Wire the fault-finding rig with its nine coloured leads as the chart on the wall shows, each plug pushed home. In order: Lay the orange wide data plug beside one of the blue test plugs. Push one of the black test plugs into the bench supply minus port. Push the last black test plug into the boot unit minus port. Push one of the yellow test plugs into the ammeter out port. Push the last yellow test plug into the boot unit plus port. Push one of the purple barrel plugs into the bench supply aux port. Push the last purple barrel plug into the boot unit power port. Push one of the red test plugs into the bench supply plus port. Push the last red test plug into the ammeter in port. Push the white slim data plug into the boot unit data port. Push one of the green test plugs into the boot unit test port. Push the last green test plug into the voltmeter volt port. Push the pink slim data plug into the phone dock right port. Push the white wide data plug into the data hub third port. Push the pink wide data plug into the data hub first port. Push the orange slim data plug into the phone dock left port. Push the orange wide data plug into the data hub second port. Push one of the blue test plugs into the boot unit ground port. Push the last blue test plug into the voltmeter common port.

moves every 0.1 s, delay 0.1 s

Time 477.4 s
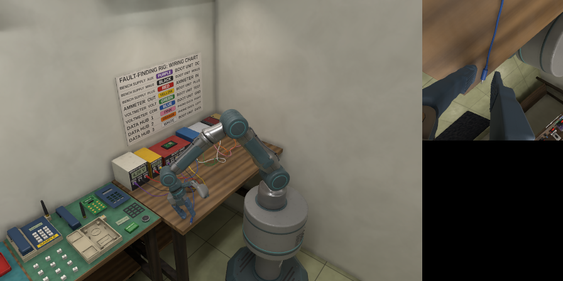C531 R475767514539592498592461494032e524655539

hold
R502499501
hold
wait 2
R501505500500499500480
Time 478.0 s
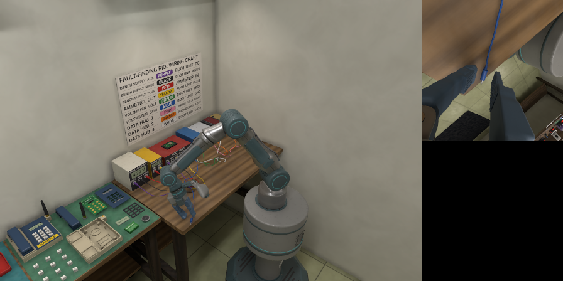C531 R475768514539592497592461494032e524654539

R501510501
R501513501
R501512501
R501510501
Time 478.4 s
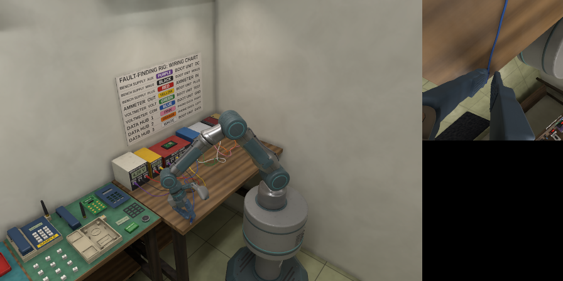C531 R475772515539592498592461495012e521656538

R501507501
R501507500
R502508500
R502506500
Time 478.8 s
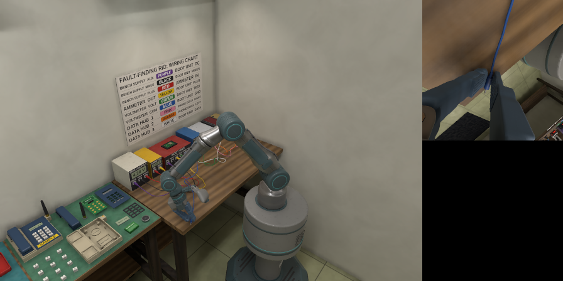C531 R474776515539592498592461495011e520657538

R503506500500500500497
hold
R503506500500500499497
hold
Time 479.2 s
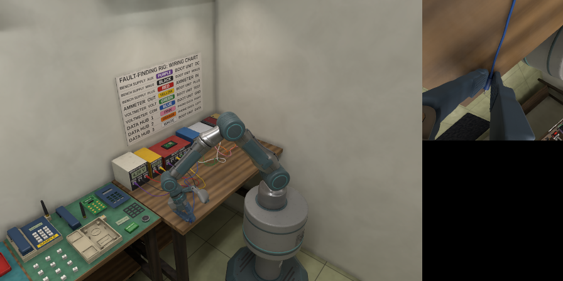C531 R474776515538592498592462495009e520658538

hold
hold
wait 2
R503497502500501501500
R504488505500503501500
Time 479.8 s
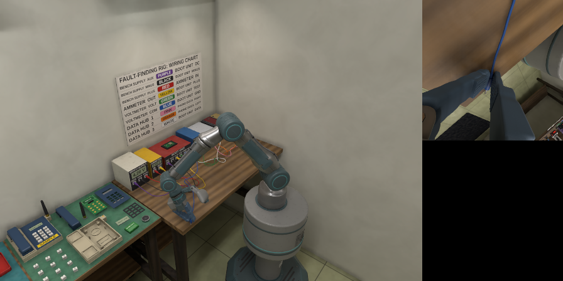C531 R474776515539592498592461495008e520658538

R506476510500505501500
R507467514500506501500
R509461520500509502500
R512457526500512502500
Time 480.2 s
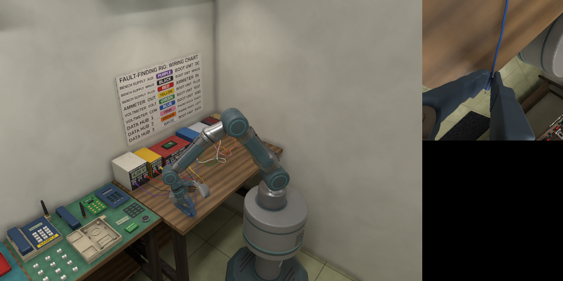C531 R476767519538592496592462489008e526653542

R515457532501514502500
R516460537501516502500
R517464541501518503500
R518467544501519503500
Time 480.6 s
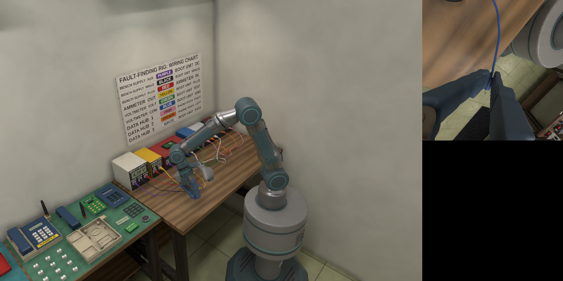C531 R482750532533594488589465470008e542644551

R519471546502519505500
R519474548502520507500
R519477550502521508500
R518480552503522507500
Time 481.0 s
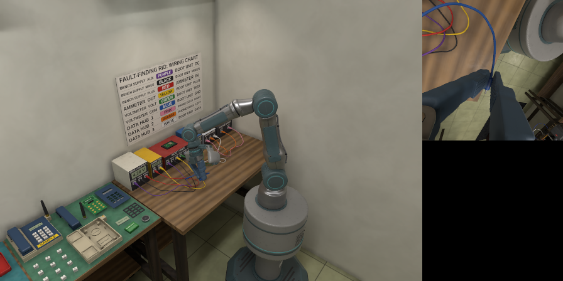C531 R489738551520596481579472445008e562638557

R516483553503523506500
R515486554503524505500
R515490556503524504500
R514493557503524503500
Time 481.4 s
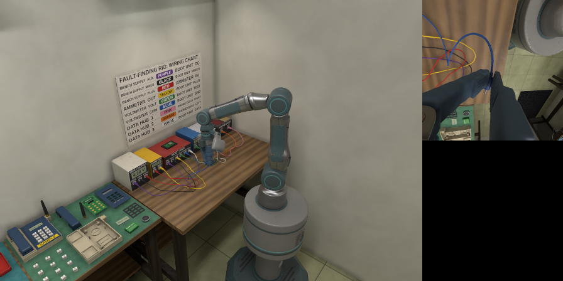C531 R496731573504598479558481421008e577637556

R511497558503525501500
R509500558503525500500
R507504559503525499500
R505507559502525499500
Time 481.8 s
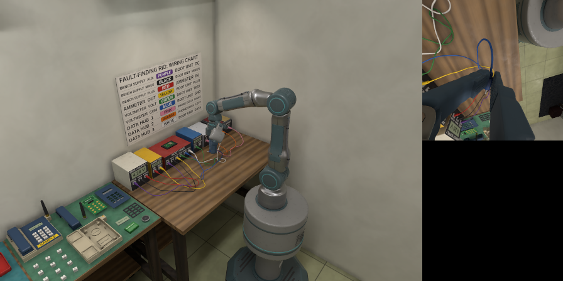C531 R501729598494598482526484405008e577637557

R503511558501525498500
R500514557501524497500
R497517556500524496500
R494519555499523496500
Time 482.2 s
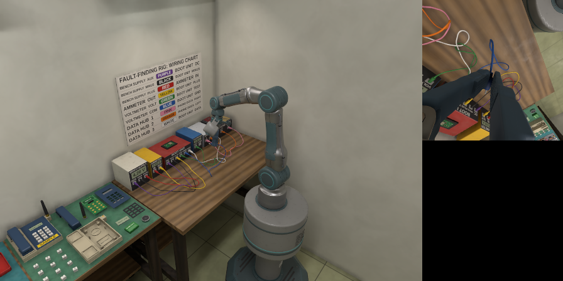C531 R502733622490598485489484402008e569638567

R490523553498522496500
R487526551499521496500
R484530548500519497500
R481533545502517499500
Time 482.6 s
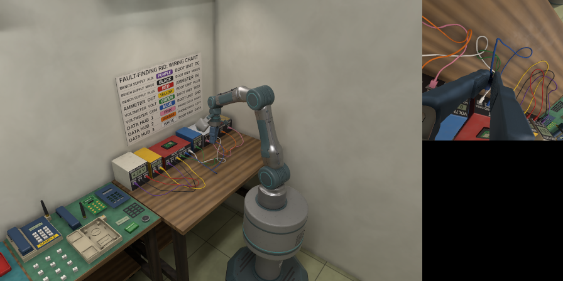C531 R498743645491598484457482412008e557644585

R478536541502514499500
R476537536502512500500
R479534527502508500500
R484527517
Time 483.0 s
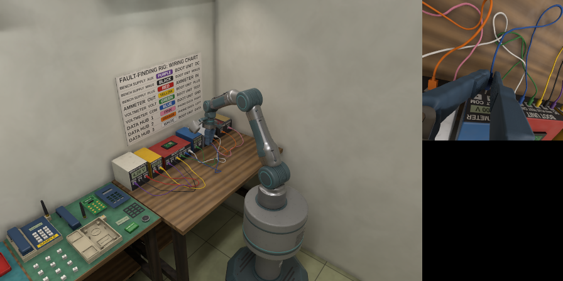C531 R490757663490599486438483423008e546654602

R490516508
R496506502501500501500
R499499499
hold
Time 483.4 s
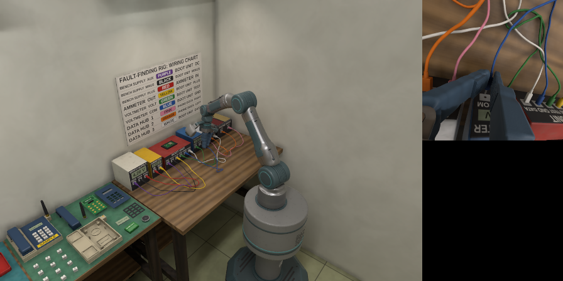C531 R485765668490599488436484425008e542659607

hold
hold
R499499498
hold
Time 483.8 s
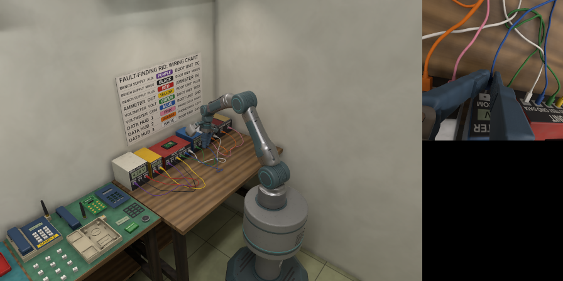C531 R485765667489599488436484425008e542659607

hold
R500499499
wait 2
R500499500
R499499501501501501500
R498499501
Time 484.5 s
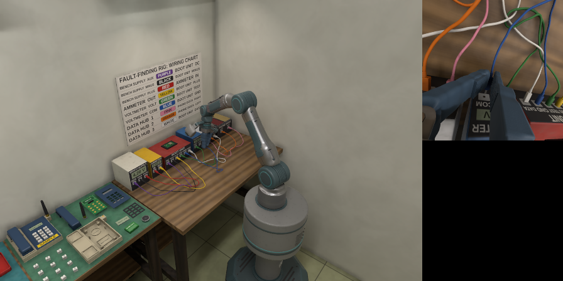C531 R485765667489599488436484425008e542659607

R497498501501500500500
R497499501
R497499501
R498499501
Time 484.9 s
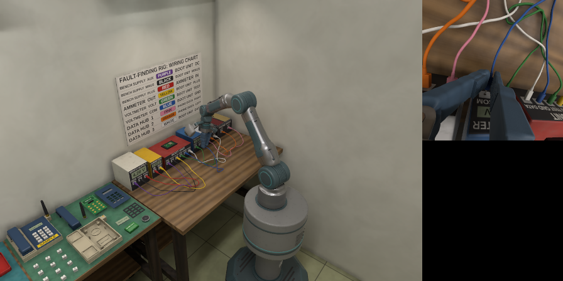C531 R484765668489599489436484425008e541659607

R497498502
R496499503
R496499503
R497499502
